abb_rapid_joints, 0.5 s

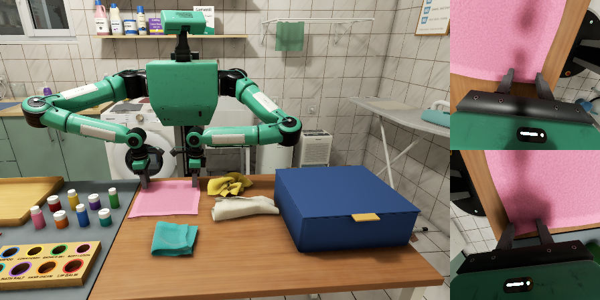R joints 80 48 -111 132 -115 70 0, 372 -165 819, 0 7 -100, 100 0 -1, 44. L joints 67 29 -96 125 -116 83 8, 372 42 817, -1 -7 -100, -100 0 1, 44. Torso joints 632. Base. Camera 1388 108 1391, -92 6 -39, 7 100 0
T_ROB_R: MoveAbsJ [80.4,47.8,-111.3,132.4,-114.6,69.9,-0.4], vmax, fine, tool0;
T_ROB_R: g_MoveTo 44.4;
T_ROB_L: MoveAbsJ [67.3,28.9,-96.3,124.8,-116.3,83.4,7.7], vmax, fine, tool0;
T_ROB_L: g_MoveTo 44.3;
Set_torso [631.6];
Set_base [0.0,0.0,0.0];

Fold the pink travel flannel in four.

T_ROB_R: MoveAbsJ [79.8,47.7,-111.4,131.9,-115.1,69.6,-0.6], vmax, fine, tool0;
T_ROB_L: MoveAbsJ [67.0,28.8,-96.5,124.3,-116.6,83.1,7.5], vmax, fine, tool0;
Set_base [0.2,0.2,0.0];
